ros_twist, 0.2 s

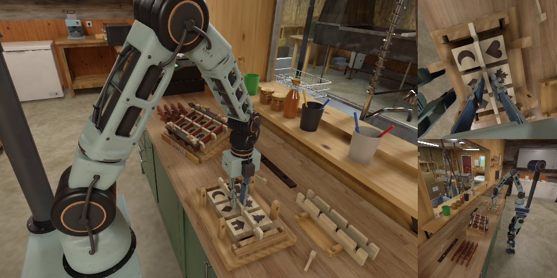R 432 90 79, 2 -1 -100, 100 0 2, 22. Base. Camera 85 -436 650, 36 79 -49, 91 -41 2

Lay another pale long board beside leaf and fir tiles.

twist: {linear: {x: 0.006, y: -0.004, z: 0.085}, angular: {x: 0.00, y: 0.00, z: 0.00}}
gripper: {position: 0.032}
cmd_vel: {linear: {x: 0.000, y: 0.000}, angular: {z: 0.00}}
